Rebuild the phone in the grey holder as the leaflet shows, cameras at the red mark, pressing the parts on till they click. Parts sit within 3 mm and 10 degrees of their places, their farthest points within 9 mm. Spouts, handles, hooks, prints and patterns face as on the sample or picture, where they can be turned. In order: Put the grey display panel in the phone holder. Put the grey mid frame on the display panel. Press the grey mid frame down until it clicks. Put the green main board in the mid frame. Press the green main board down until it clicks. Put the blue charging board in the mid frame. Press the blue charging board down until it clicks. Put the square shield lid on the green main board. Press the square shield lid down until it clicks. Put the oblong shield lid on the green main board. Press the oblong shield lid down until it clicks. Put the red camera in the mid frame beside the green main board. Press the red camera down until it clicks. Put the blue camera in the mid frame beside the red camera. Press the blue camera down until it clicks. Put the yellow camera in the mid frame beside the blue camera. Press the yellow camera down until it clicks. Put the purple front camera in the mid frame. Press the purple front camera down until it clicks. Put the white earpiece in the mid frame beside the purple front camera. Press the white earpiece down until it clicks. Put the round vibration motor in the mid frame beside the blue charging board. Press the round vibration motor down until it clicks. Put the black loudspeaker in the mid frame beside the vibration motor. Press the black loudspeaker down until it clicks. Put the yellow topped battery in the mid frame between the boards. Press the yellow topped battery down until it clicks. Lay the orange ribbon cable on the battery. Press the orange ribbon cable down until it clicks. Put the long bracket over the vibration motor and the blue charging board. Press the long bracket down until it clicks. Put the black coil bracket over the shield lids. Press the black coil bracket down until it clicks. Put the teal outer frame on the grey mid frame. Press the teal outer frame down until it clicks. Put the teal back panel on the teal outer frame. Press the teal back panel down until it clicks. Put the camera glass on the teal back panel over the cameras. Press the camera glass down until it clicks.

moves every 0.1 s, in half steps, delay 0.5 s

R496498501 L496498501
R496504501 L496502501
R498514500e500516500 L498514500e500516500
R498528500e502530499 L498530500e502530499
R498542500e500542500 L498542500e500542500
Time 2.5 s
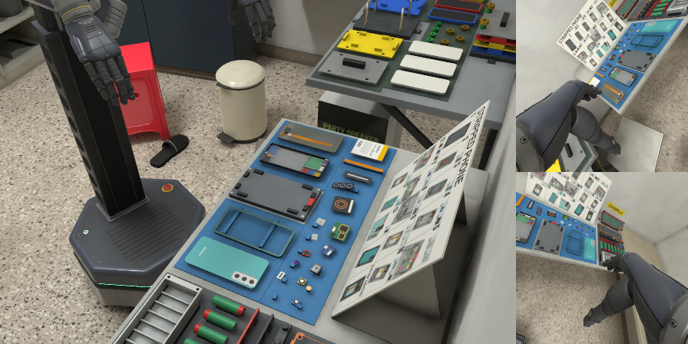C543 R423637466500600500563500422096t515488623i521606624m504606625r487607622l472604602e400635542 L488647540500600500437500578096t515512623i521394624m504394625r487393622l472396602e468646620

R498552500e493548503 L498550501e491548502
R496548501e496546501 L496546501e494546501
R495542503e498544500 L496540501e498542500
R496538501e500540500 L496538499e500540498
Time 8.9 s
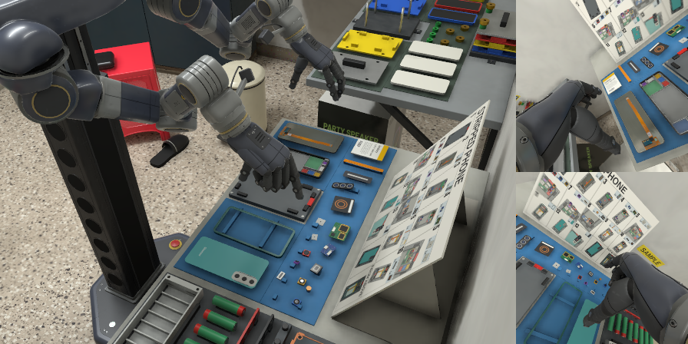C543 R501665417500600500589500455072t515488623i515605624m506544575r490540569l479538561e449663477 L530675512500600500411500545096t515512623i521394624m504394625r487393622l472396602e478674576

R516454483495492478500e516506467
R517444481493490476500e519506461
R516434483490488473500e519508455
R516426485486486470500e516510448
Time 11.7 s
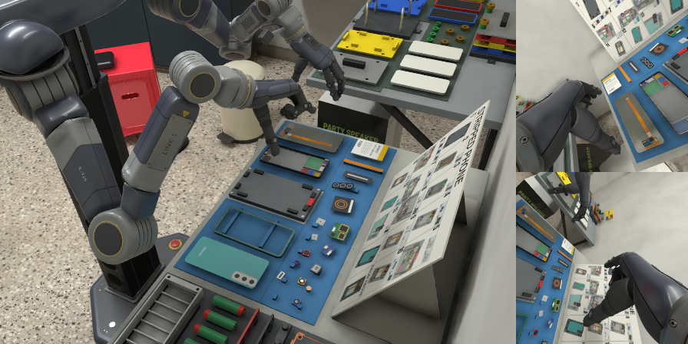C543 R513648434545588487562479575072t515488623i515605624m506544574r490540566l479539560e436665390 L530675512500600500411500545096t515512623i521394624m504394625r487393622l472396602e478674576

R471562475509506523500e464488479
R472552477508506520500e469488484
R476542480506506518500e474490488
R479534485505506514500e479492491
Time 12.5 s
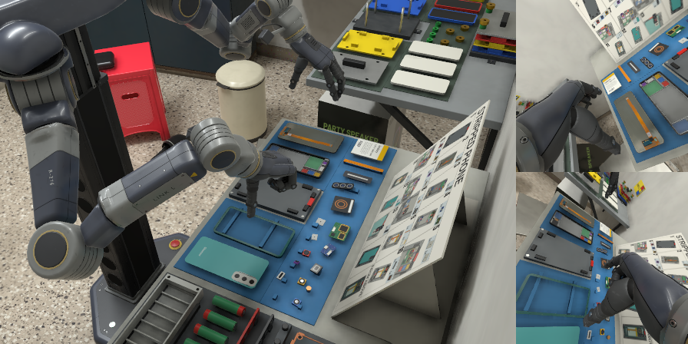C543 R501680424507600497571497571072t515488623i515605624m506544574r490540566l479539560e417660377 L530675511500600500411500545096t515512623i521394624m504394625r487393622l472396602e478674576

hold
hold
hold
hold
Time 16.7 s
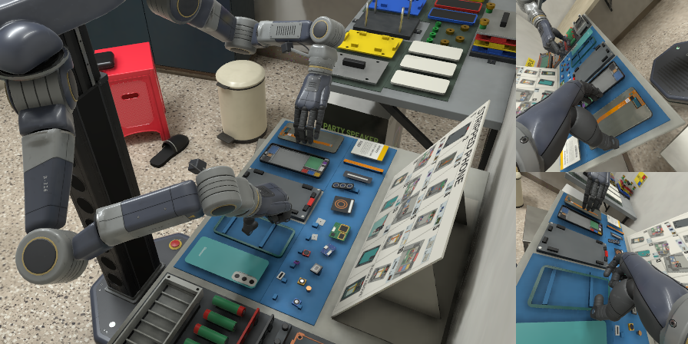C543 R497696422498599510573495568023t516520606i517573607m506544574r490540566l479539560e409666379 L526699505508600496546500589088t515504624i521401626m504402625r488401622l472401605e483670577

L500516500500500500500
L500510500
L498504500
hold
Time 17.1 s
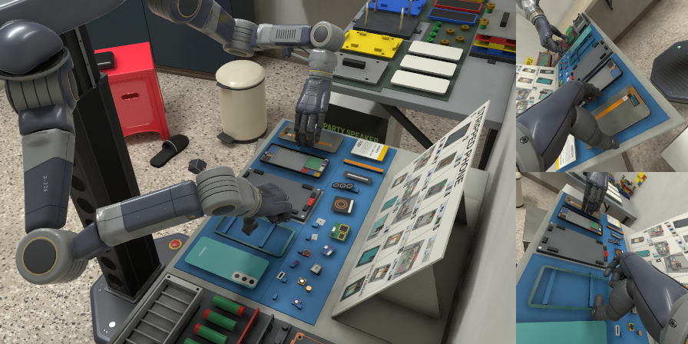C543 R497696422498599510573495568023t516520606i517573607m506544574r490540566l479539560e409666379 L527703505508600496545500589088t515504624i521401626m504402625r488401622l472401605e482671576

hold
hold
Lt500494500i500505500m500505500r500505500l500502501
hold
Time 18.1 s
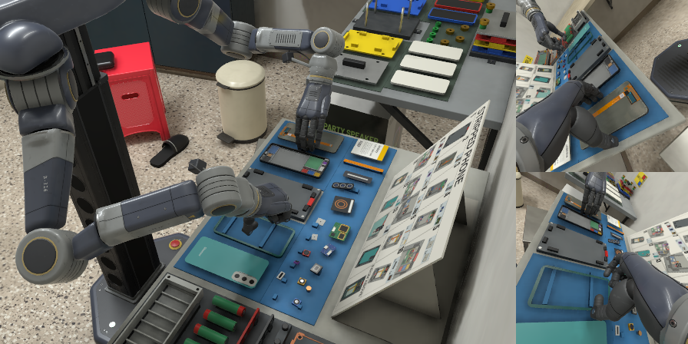C543 R497696422498599510573495568023t516520606i517573607m506544574r490540566l478539560e409666379 L527706505508600496545500589080t515500624i521405626m504405625r488405622l472402606e480673575

Lt501488500i500504500m500503500r500502500
Lt501482500i500506501m500504500
Lt500484500
Lt500484499i500509500m500506499r500502500l500501500
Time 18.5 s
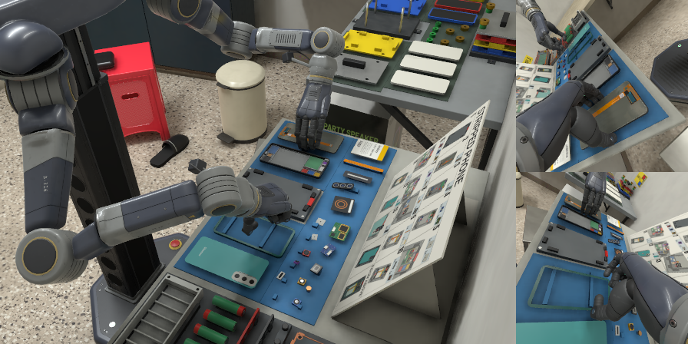C543 R497696422498599510573495568023t516520606i517573607m506544574r490540566l478539560e409666379 L527706505508600496545500589071t515496624i521409625m504409625r488411622l473405607e481673575

R493500503500502500500 L498494500t500485499
R484500507500508500500 L498484500
R471500512500514500500e471508501 L495466495
R456498521500520500500 L491450486
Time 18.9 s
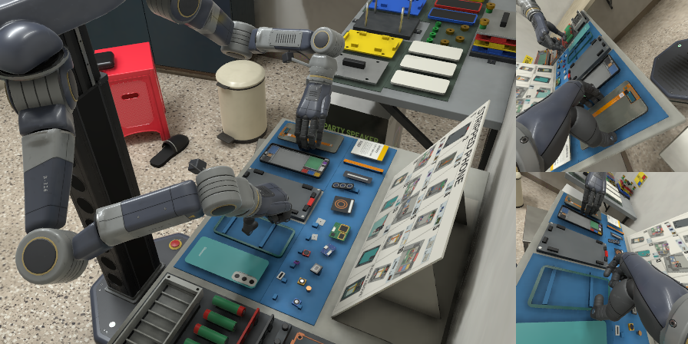C543 R497696422498599510573495568023t516520606i517573607m506544574r490540566l479539560e409666379 L527706505508600496545500589070t516494624i521409625m504409625r488412622l473412609e480673575

R441498525500528500500 L480456464e526484496
R427500530500534502500 L464476434m501506500r500502500e527494482
R427500532500536502500 L453492413e526506467
R435500530500532500500 L450496404e528510457
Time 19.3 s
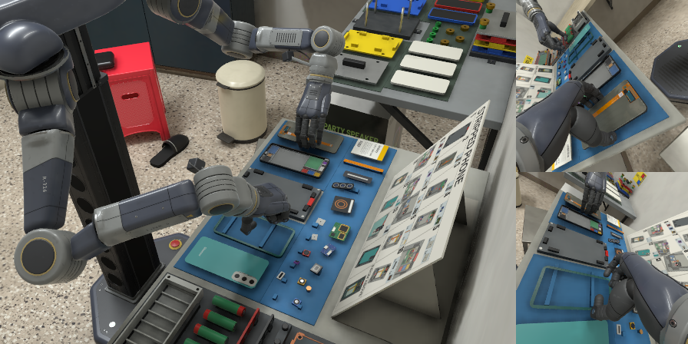C543 R496696422498599510575495566023t516520606i517573607m506544574r490540566l478539560e407667379 L527704505508600496545500589069t516494624i521410625m504409625r488414621l473413609e481673576

R449498523500524500500 L451498402e531506454
R466498515500516500500 L450500404e534504450
R482500508500510500500 L450500406e535502447
R491500504 L452500407
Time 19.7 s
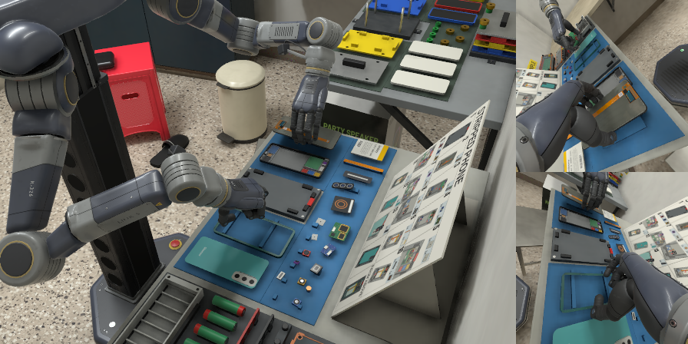C543 R484696428500600510587495550023t516520606i517573607m506544574r490540566l479539560e394672383 L523696497508600496545500589069t516494624i521410625m504409625r488414621l473413609e486670574

L457504418
R498500501 L466514435
L479522458
L491526484
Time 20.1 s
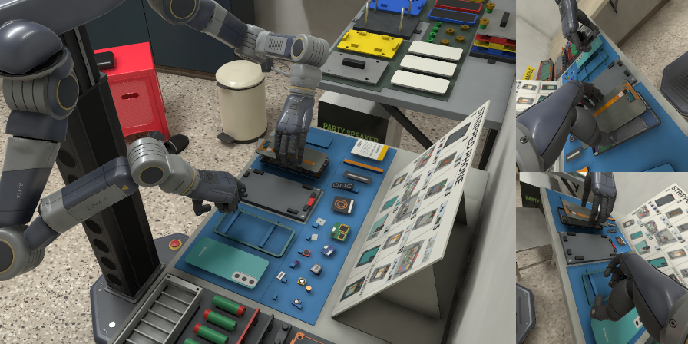C543 R473696433503599510595495532023t516520606i517573607m506544574r490540566l479539560e382676391 L512696476508600496545500589069t516494624i521410625m504409625r488415621l473413609e493672564

L497520497
L500508502
hold
hold
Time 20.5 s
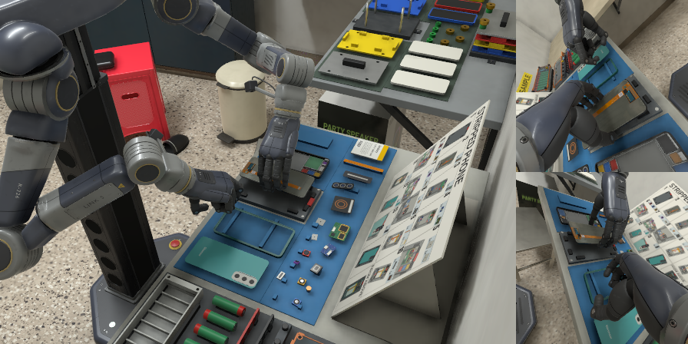C543 R472696433503599510595495530023t516520606i517573607m506544574r490540566l479539560e381677392 L503698458508600496545500589069t516494624i521410625m504409625r488415621l473413609e499672552

hold
L500500502499500498500
L499502504497500495500
L497504503497502495500
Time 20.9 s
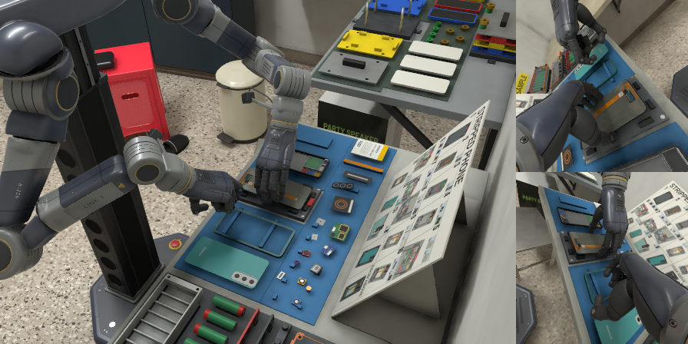C543 R472696433502600510595495530023t516520606i517573607m506544574r490540566l479539560e381677392 L502702455508600496545500589069t516494624i521410625m504409625r488415621l473413609e497674551

L497504503497502493500
L497504503
L498504501499500496500
L500504502
hold
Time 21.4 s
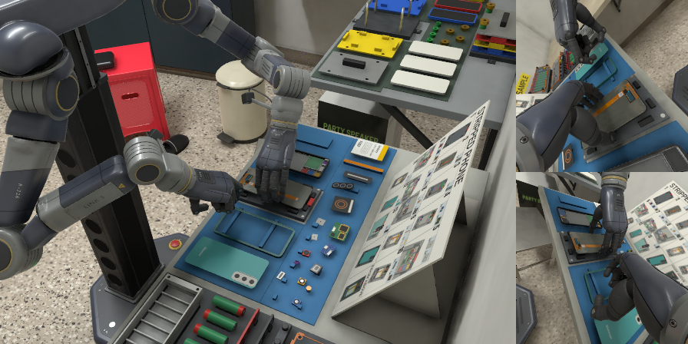C543 R472696433502599510595495530023t516520606i517573607m506544574r490540566l479539560e381677392 L503702456509599495545501589069t516494624i521410625m504409625r488415621l473413609e497674552

hold
hold
hold
Lt499489500i500507501m500505500r500502500
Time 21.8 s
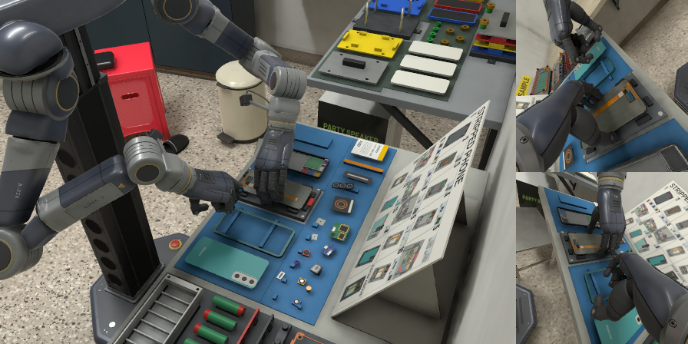C543 R472696433502599510595495530023t516520606i517573607m506544574r490540566l479539560e381677392 L502703456513599493546500589069t516494624i521410625m504409625r488415621l473413609e495675553

Lt500496500i500502500m500502500r500501500
Lt500501500i500499500m500499500r500499500l500499500
Lt500502500i500498500m500498500r500497500l500498500
Lt500503500i500496500m500496500r500496500l500496500
Lt500504500i500495500m500495500r500495500l501499500
Lt500509500i500491500m500493500r500489500l500490496
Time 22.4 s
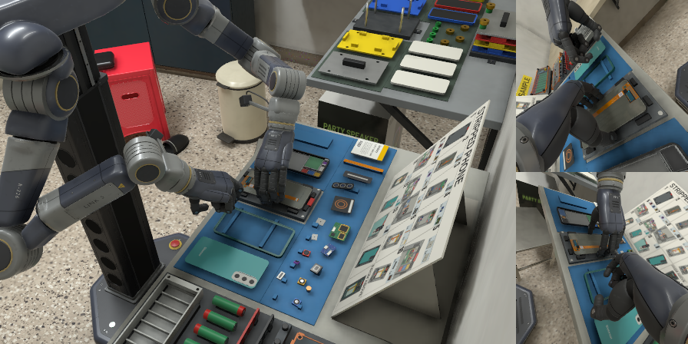C543 R472696433502599510595495530023t516520606i517573607m506544574r490540566l479539560e381677392 L503703456513599493546500589070t515494624i521409625m504409625r488415621l473413609e495676553

Li500492500m500496500r500490500
Lt500505500i500498500l499493497
Li500503500l500498499
hold
hold
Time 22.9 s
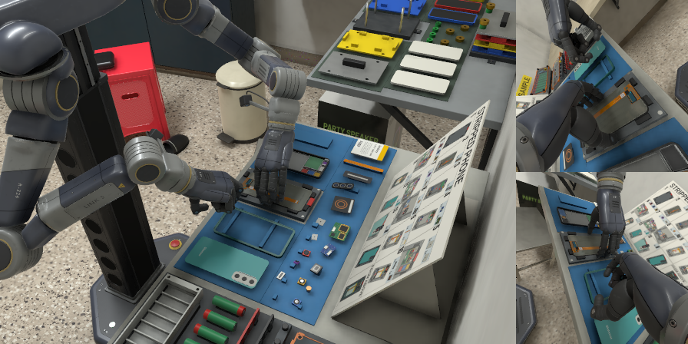C543 R472696433502599510595495530023t516520606i517573607m506544574r490540566l479539560e381677392 L503703456513599493546500589077t515498624i521405625m504405625r488411622l473410609e495676553

L498496501
L498490501
L500480502500500502500
L504468509501500504500
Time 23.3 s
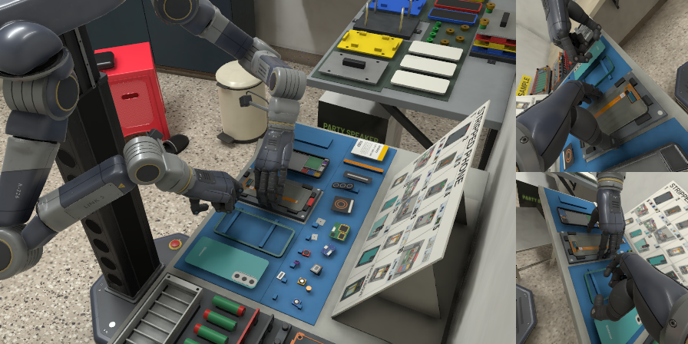C543 R472696433502599510595495530023t516520606i517573607m506544574r490540566l479539560e381677392 L503704456513599493546500589089t515505624i521400626m504401625r487402622l472402605e495676553

L511462523503500507500e520478511
L522474546504500507500
L533488569504500509500
L537496578504500509500
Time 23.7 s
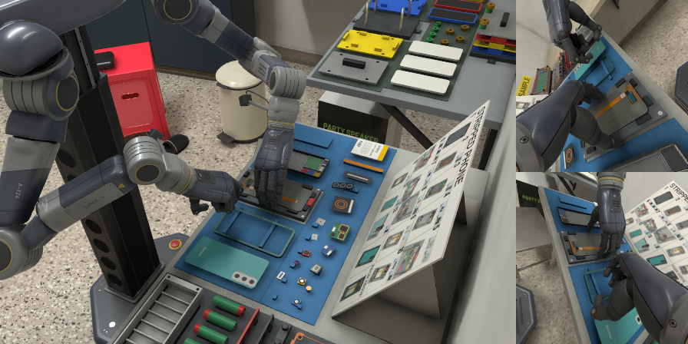C543 R472696433502599510595495530023t516520606i517573607m506544574r490540566l479539560e381677392 L502703456514599493546500589089t515505624i521401625m504401625r487401622l472401605e495675553

L535500578506500510500
L532502567506500508500
L525502551504500507500e492490525
L515508532e496492516
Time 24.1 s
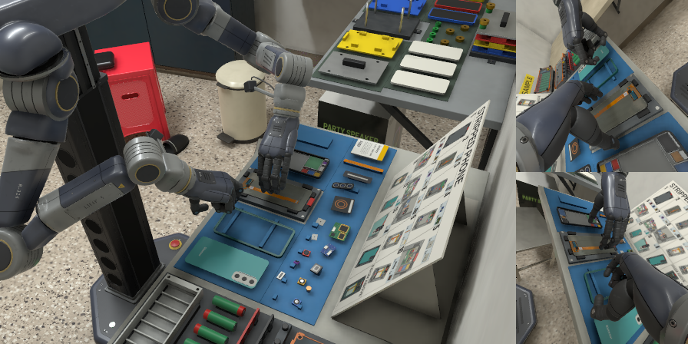C543 R472696433502599510595495530023t516520606i517573607m506544574r490540566l479539560e381677392 L505696461509599495546500589089t515505624i521401625m504401625r488401622l472401605e498672555

L507512516501500502500
L501508506
hold
hold
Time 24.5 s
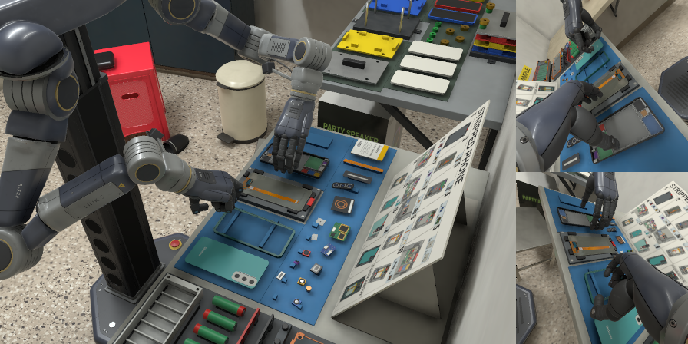C543 R472696433502600510595495530023t516520606i517573607m506544574r490540566l479539560e381677392 L513696477503600498546500589089t515505624i521401625m504401625r488401622l472401605e494671564

L498504500
L500510500
L500514502
L500518502502500500500
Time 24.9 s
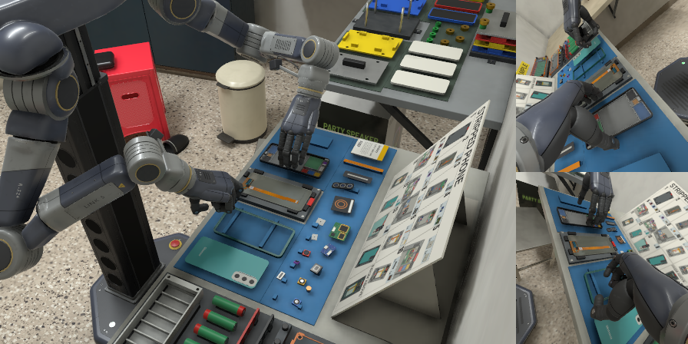C543 R472696433502599510595495530023t516520606i517573607m506544574r490540566l479539560e381677392 L515698482500600499546501589089t515505624i521401625m504401625r488401622l472401605e493671566

L498520500
L498520500
L498514501
L500510502
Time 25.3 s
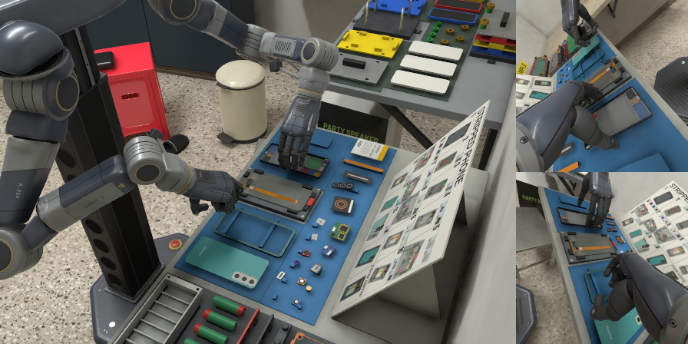C543 R472696433502600510595495530023t516520606i517573607m506544574r490540566l479539560e381677392 L515700482500600499546501589089t515505624i521401625m504401625r488401622l472401605e492671566

hold
hold
hold
Lt500495500i500505500m500505500r500505500l500516504
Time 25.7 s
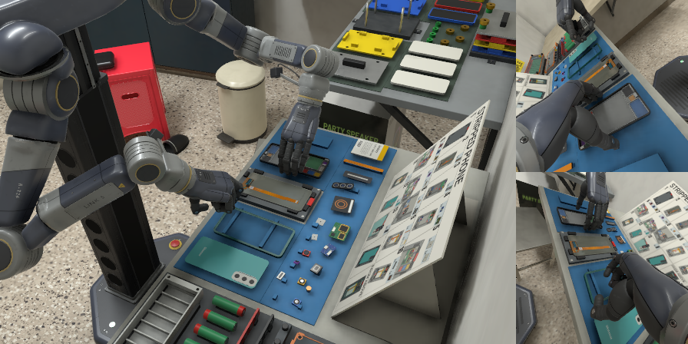C543 R472696433502600510595495530023t516520606i517573607m506544574r490540566l479539560e381677392 L515704482500600500546500589089t515505624i521401625m504401625r488401622l472401605e491673565

hold
Lt500495500i500505500m500505500r500505500
Lt499495500i500505500m500505500r500505500l500507501
Lt499495500i500505500m500505500r500505500l500506500
Lt500495500i500505500m500505500r500505500
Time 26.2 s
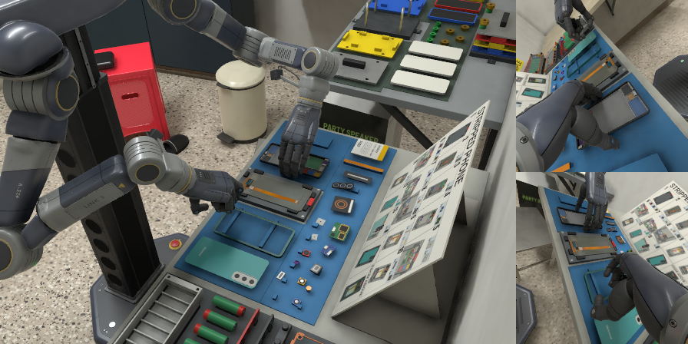C543 R472696433502600510595495530023t516520606i517573607m506544574r490540566l479539560e381677392 L515705482500600500546500589089t515505624i521401625m504401625r488401622l472401605e490673565

Lt500499500i500505500m500505500r500505500l500504500
Li500501500m499500500r500505500l500499501
Lt500491500i500503500m500500499r500501500l500491500
Lt500483500i500505500m500501499r500501500
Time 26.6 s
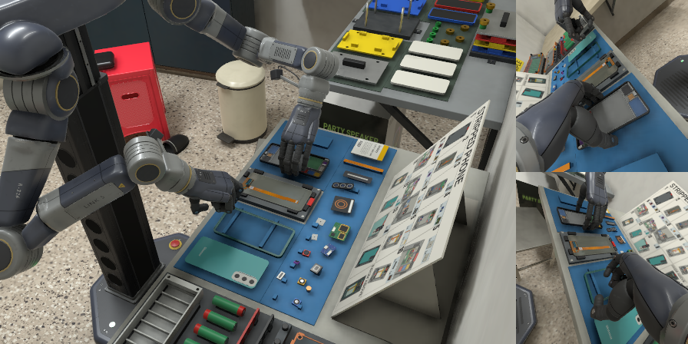C543 R472696433502600510595495530023t516520606i517573607m506544574r490540566l479539560e381677392 L515705482500600500546500589077t515499624i521408625m504407625r488407622l472418609e490673565

Lt500479500i500508501m500504500
Li500509500m500505500
Lt500481499i500512500m500507500l500501500
Lt500482499
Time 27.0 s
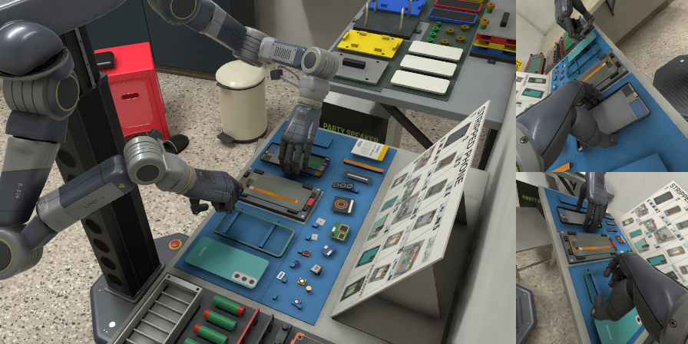C543 R472696433502600510595495530023t516520606i517573607m506544574r490540566l479539560e381677392 L515705482500600500546500589072t515499624i521412625m504412626r488413622l472423609e490673565

L498494500
L498484500
L495470497
L491456488
